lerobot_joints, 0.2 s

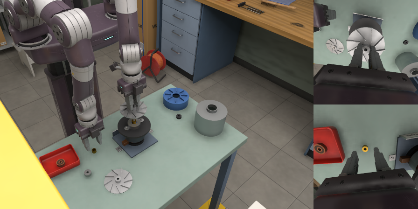R joints -7 60 30 100 0 -11 7, 338 -155 50, 0 0 -100, 0 100 0, 43. L joints -29 32 35 92 0 21 29, 390 10 202, 0 0 -100, -1 100 0, 21. Torso joints 881. Base. Camera 1041 -425 886, -57 49 -66, 64 77 2
{"right_j1.pos": -7.1, "right_j2.pos": 60.3, "right_j3.pos": 30.3, "right_j4.pos": 100.3, "right_j5.pos": 0.2, "right_j6.pos": -10.9, "right_j7.pos": 6.7, "right_grip.pos": 45, "left_j1.pos": -28.5, "left_j2.pos": 32.4, "left_j3.pos": 35.2, "left_j4.pos": 91.7, "left_j5.pos": 0.1, "left_j6.pos": 20.8, "left_j7.pos": 28.7, "left_grip.pos": 22, "t1.pos": 881.0, "forward.pos": 0.0, "left.pos": 0.0, "turn_left.pos": 0.0}

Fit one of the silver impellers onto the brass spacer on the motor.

{"right_j1.pos": -6.9, "right_j2.pos": 62.9, "right_j3.pos": 30.4, "right_j4.pos": 98.1, "right_j5.pos": 0.0, "right_j6.pos": -11.3, "right_j7.pos": 6.6, "right_grip.pos": 38, "left_j1.pos": -27.2, "left_j2.pos": 31.9, "left_j3.pos": 35.9, "left_j4.pos": 92.1, "left_j5.pos": 4.8, "left_j6.pos": 19.4, "left_j7.pos": 23.0, "left_grip.pos": 0, "t1.pos": 881.0, "forward.pos": 0.1, "left.pos": 0.1, "turn_left.pos": 0.0}
